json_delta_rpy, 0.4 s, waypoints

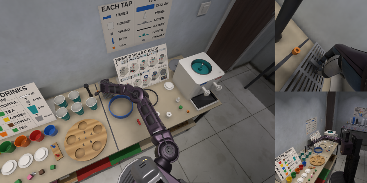R 675 -363 43, 2 -18 -98, 87 -49 11, 2, tips 13 27 105, 14 48 106, 5 36 57, -8 35 50, -18 34 45. Base. Camera 123 12 988, 30 -44 -85, -81 -58 2

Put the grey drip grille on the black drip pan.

{"arm": {"position": {"x": -5.0, "y": 4.9, "z": 95.8}, "rotation": {"roll": -3.6, "pitch": -1.2, "yaw": 9.0}, "grip": 0.00, "thumb": {"thumb_x": 0.4, "thumb_y": 5.1, "thumb_z": -1.5}, "index": {"index_x": 0.6, "index_y": -5.4, "index_z": -1.6}, "middle": {"middle_x": -0.1, "middle_y": -0.1, "middle_z": 0.3}, "ring": {"ring_x": 0.0, "ring_y": 0.1, "ring_z": -0.1}, "little": {"little_x": 1.0, "little_y": 0.0, "little_z": 1.0}}, "base": {"forward": -0.2, "left": 0.1, "turn_left": 0.0}}
